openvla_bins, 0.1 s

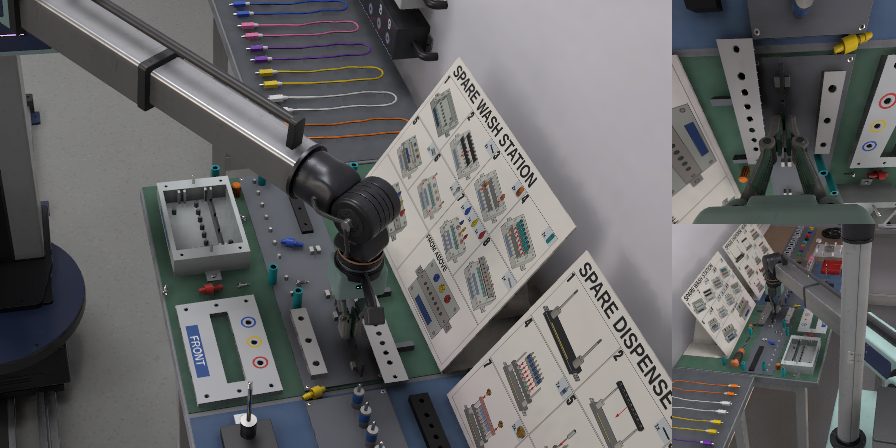R 20 150 1495, -9 74 66, -96 11 -25, 3. Base. Camera 1137, 9 -74 -66

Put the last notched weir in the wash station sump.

128 122 123 128 128 128 0 128 128 128
